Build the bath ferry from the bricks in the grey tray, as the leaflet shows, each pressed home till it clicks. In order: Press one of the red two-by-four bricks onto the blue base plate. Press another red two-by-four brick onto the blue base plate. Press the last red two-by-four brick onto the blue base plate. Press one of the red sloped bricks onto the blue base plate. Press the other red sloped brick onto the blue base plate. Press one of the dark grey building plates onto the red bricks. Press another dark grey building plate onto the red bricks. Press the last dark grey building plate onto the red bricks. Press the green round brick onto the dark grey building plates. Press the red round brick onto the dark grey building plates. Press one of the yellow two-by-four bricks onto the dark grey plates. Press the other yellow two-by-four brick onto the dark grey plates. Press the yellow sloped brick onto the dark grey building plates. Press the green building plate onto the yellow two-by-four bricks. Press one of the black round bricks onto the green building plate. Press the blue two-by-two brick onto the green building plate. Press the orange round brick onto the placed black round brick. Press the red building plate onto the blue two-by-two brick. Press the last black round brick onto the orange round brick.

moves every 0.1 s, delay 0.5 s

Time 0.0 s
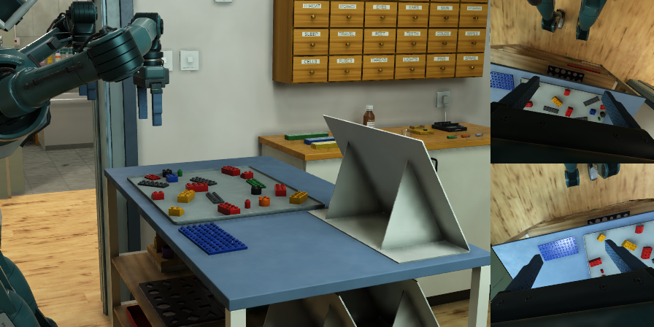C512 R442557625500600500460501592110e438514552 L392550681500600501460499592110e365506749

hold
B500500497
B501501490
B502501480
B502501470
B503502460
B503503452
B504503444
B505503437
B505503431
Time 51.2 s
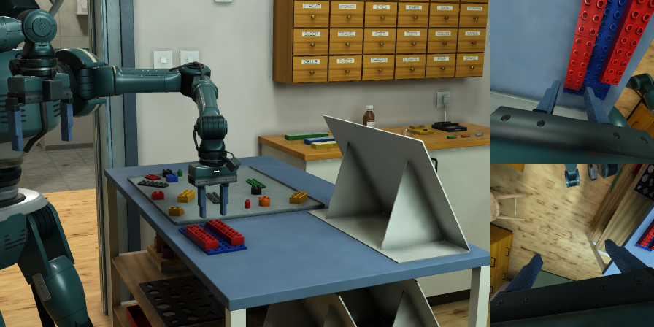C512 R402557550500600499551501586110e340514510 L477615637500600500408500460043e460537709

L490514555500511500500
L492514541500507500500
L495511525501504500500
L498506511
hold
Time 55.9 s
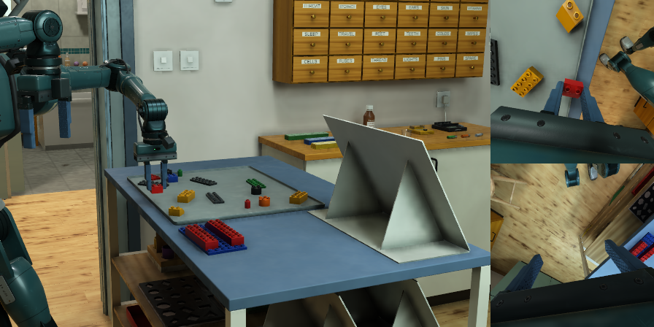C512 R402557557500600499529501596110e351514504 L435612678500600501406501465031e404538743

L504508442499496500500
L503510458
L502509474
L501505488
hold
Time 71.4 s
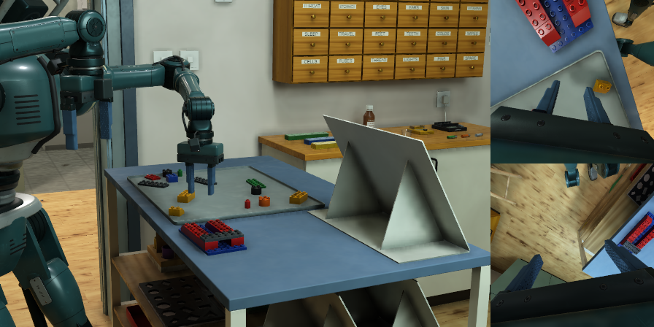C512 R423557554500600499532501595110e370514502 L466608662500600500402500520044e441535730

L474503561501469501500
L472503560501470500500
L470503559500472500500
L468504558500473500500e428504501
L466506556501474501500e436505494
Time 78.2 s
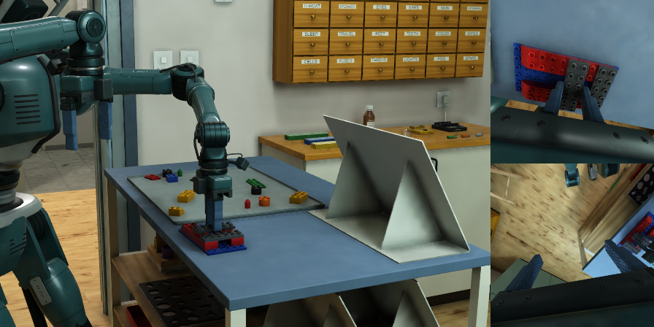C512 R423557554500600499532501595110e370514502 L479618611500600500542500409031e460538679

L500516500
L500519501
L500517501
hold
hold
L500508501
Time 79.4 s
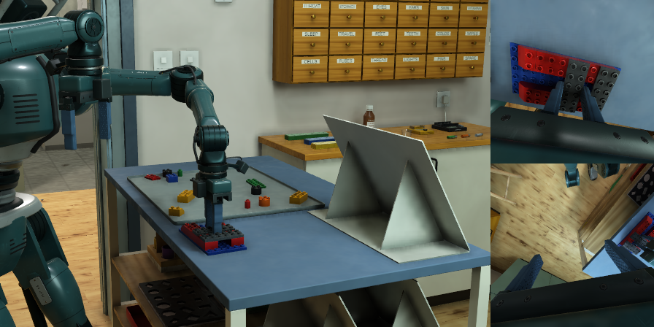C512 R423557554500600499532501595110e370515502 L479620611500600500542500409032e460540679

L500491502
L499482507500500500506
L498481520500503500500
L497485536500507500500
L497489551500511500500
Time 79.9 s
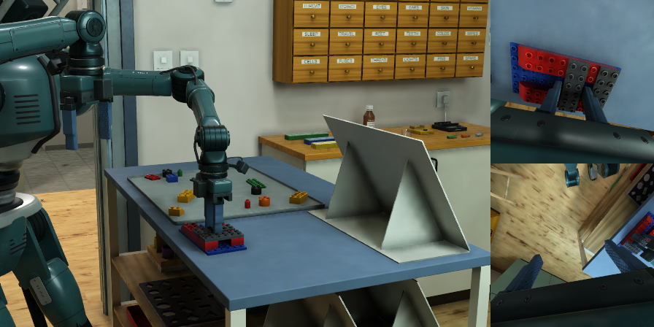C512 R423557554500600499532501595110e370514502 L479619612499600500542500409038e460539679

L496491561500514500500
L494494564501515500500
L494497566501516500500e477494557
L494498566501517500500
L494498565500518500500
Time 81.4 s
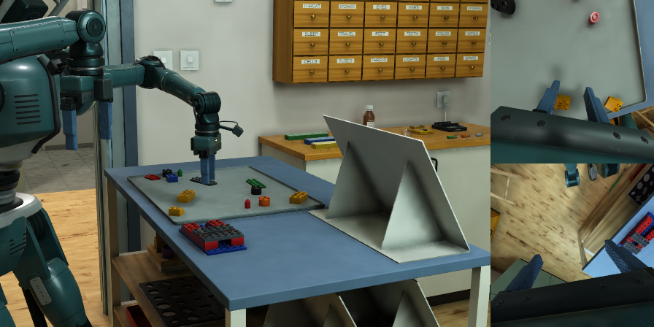C512 R423557554500600499532501595110e370515502 L470609700500600500464500407044e418538749

L494509559500514500500
L494512555501512500500
L496511541501509500500
L498509525501505500500
L499505511
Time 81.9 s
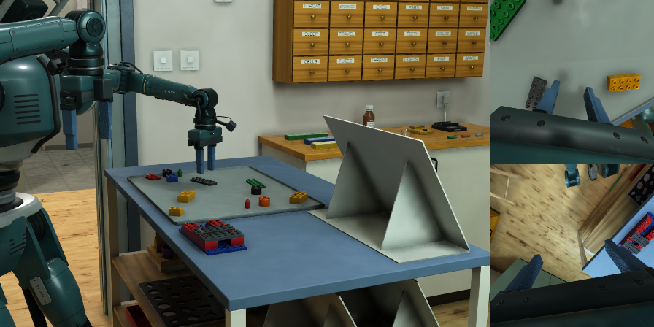C512 R423557554500600499532501595110e370514502 L466611732500600499439499420044e397543756

L500502503
hold
hold
L499509500500501499500e499503500
L498519501e500503500
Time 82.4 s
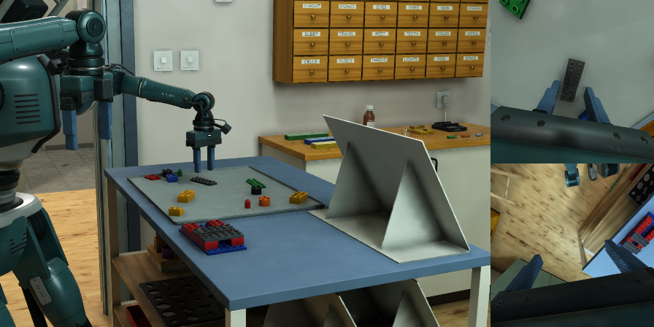C512 R423557554500600499532501595110e370514502 L464616751499600500429500429044e392544757

L498521501e504503499
L500517501
L500510500
hold
hold
L500499500500500500478
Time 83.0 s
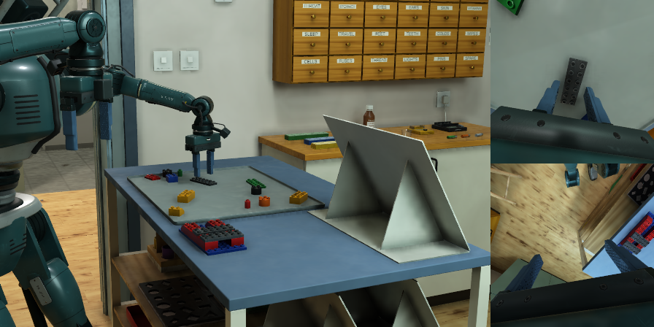C512 R423557554500600499532501595110e370514502 L463622751500600500429500430044e392545757

hold
hold
hold
hold
hold
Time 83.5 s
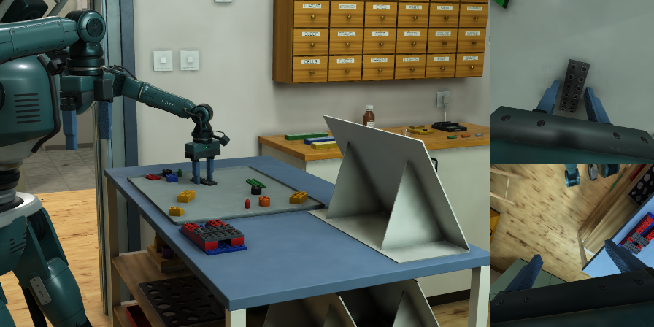C512 R423557554500600499532501595110e370514502 L463625751500600500429500430043e393545757

L500492497
L501484491500498500500
L502482475500494500500
L503484459500491501500
L505486446500488501500
L506488438500485500500
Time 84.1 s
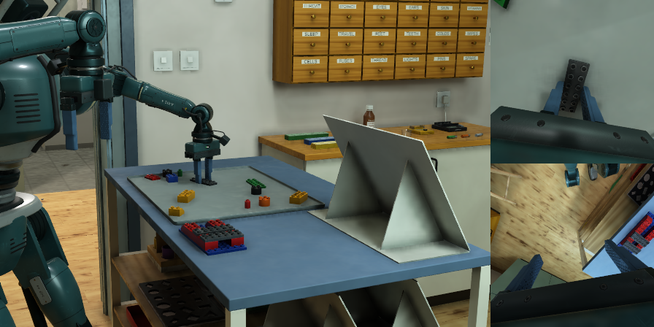C512 R423557554500600499532501595110e370514502 L463624751500600500429500430031e393545757

L505491435500482500500
L505493435499481500500
L506494435499481500500
L505495435499480500500
L505496434499479500500
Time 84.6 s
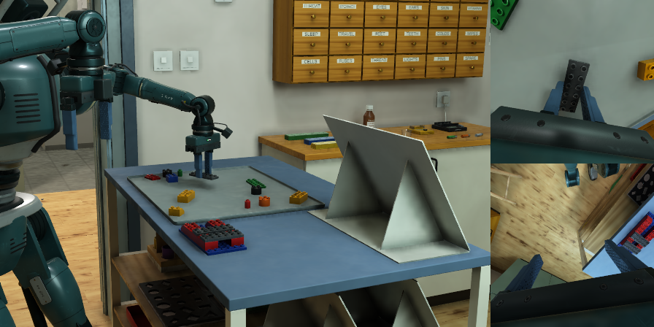C512 R423557554500600499532501595110e370514502 L465616731500600501441500420031e399542756

Re499500500 L506496434499479500500e549487469
L505497433500479500500e550485462
L506497434500480499500e547489457
L505499433499480500500e543494453
L505500434499480500500e539494448
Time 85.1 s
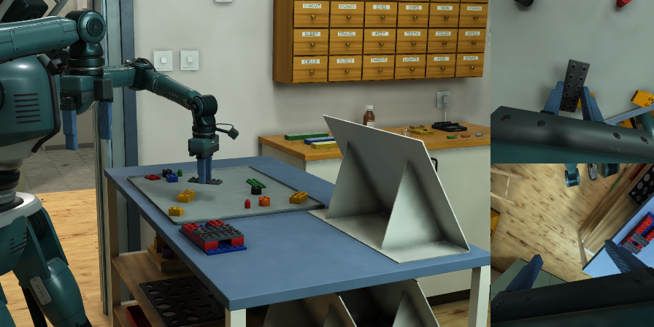C512 R423557554500600499532501595110e370514502 L468612696500600501473500404031e422538747

L505502434499481500500e534496444
L504503435499483500500
L503507438499485500500
L504510444499487499500
L503511459499491500500
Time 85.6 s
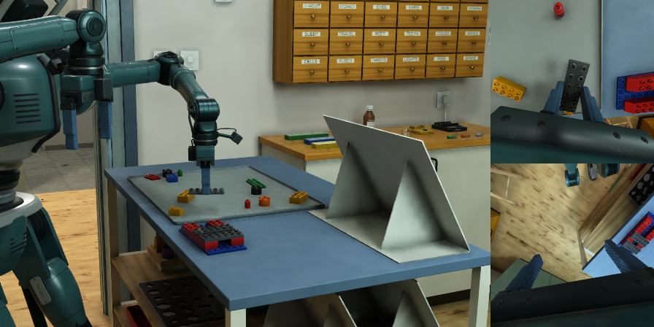C512 R423557554500600499532501595110e370514502 L471611660500600501511501401031e447532722

L502510475500495500500
L501506489
L501502497
hold
hold
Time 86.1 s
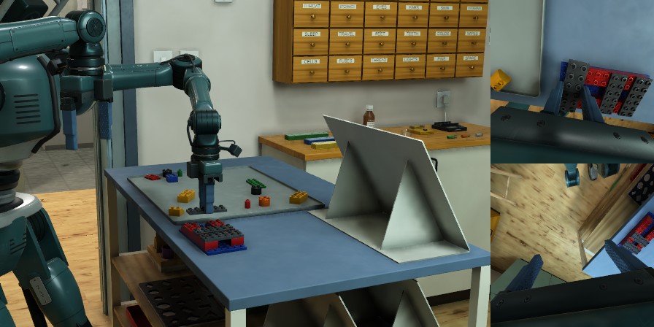C512 R423557554500600499532501595110e370514502 L474615627500600500538500408031e458535694

hold
hold
L499500500
L498501499
L498503499
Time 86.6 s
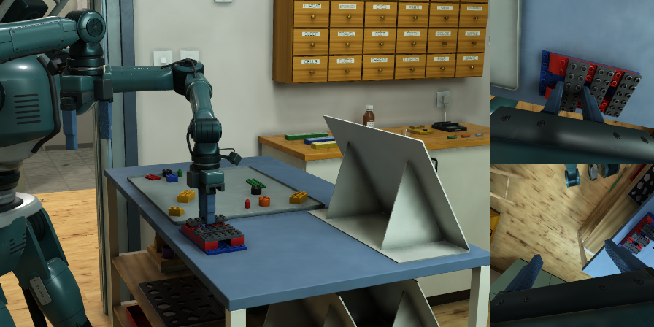C512 R423557554500600499532501595110e370514502 L474617622500600501541501409031e459536690

L499505500
L500504500
L501503500
hold
L500501500
hold
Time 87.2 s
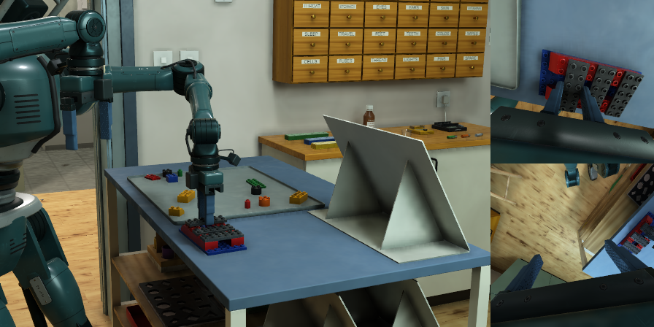C512 R423557554500600499532501595110e370514502 L474618622500600501541501409031e459536690

hold
L500507500
L500512500
L500516500
L500520500
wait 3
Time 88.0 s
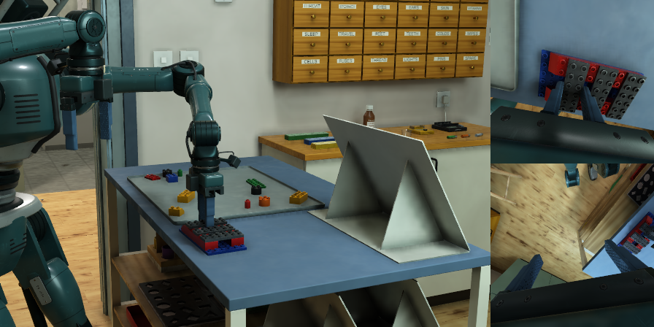C512 R423557554500600499532501595110e370514502 L474619622500600501541501409031e459537690

L500509500
L500502500500500500510
L500501500499500500507
L500499500
hold
hold
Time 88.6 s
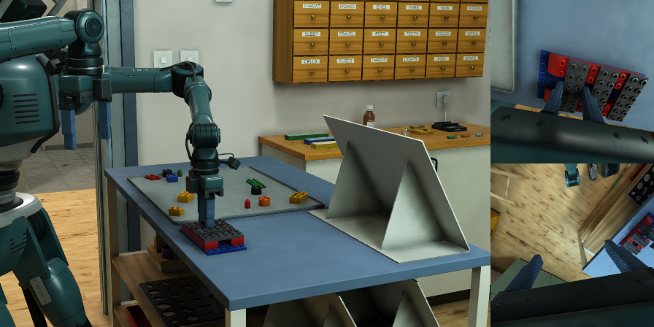C512 R422557554500600499532501595110e370514502 L474620622500600501541500409031e459538690

hold
L500491501
L499481506
L497480519
L496485535e492486534
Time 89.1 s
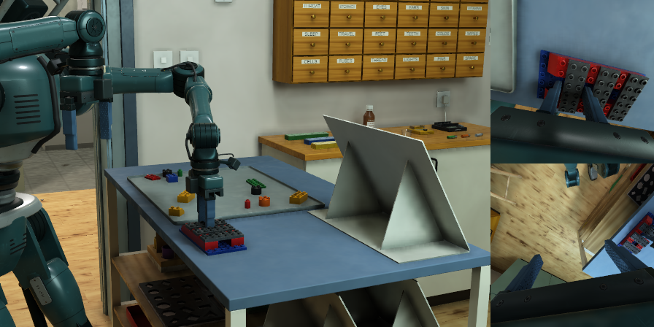C512 R423557554500600499532501595110e370514502 L474620622500600500541500409038e459538690

L495489550
L492491560501500501490
L491493564
L491495564501500500500
L490498565
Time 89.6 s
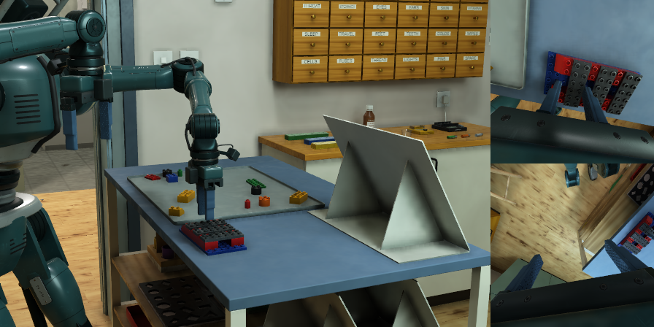C512 R423557554500600499532501595110e370514502 L473613628501600500541500409038e457533700

L490499565
L489499566
L489499564
L488500565
L487500565
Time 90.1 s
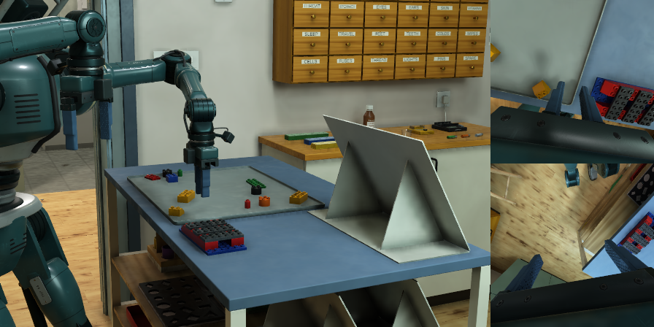C512 R423557554500600499532501595110e370514502 L468609661500600500541500409028e441532731

L487500565e441518521
L486501565e443520515
L486502563
L486502564
L485502565
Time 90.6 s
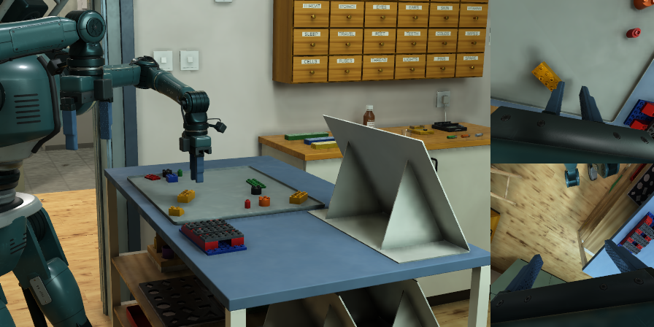C512 R423557554500600499532501595110e370514502 L461608699500600500541499409028e410540753

L484503563e465508499
L484505563e470507498
L485506562501501500500e477506497
L485509559e486502498
L486512553e492500499
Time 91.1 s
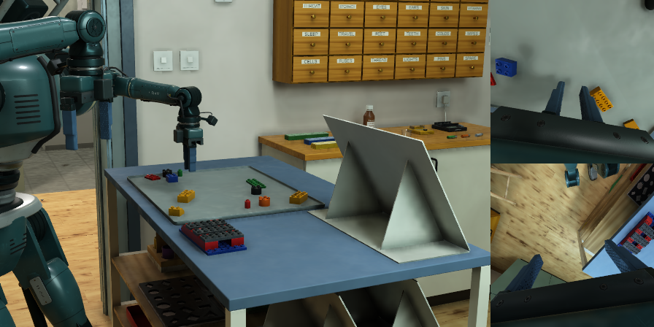C512 R423557554500600499532501595110e370514502 L453609734500600500541500409028e382547757

L489513539e495502499
L494510524
L498506511
hold
L500500500500500500500
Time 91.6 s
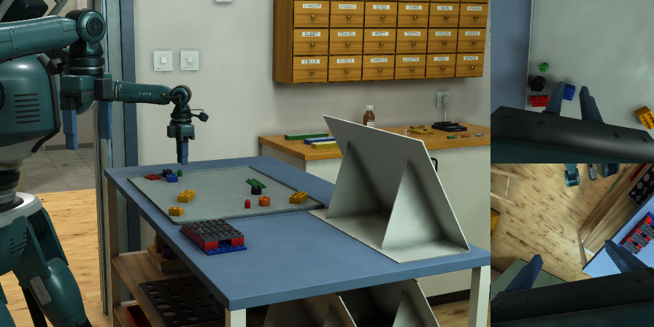C512 R423557554500600499532501595110e370514502 L445613764500600500540500409028e371550756

hold
hold
L501508500
L502515501
L502516501
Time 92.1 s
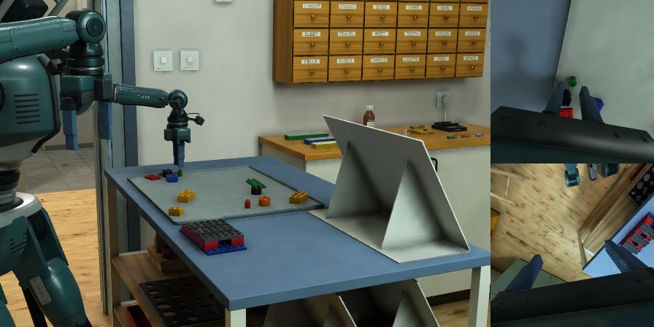C512 R423557554500600499532501595110e370514502 L442616773500600500540500408028e370550756

L501513500
L500507500
L500502500
hold
L500500500500500500480
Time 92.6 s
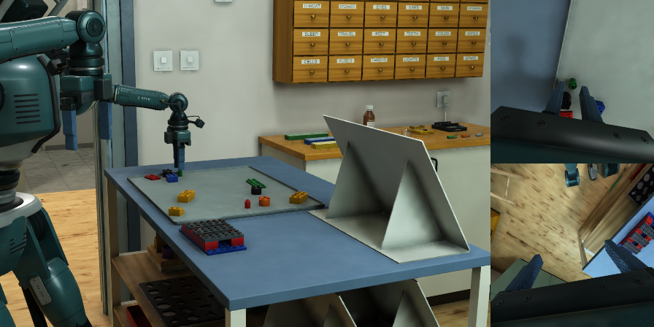C512 R423557554500600499532501595110e370514502 L443621773500600500540500408028e372551756

hold
hold
hold
hold
hold
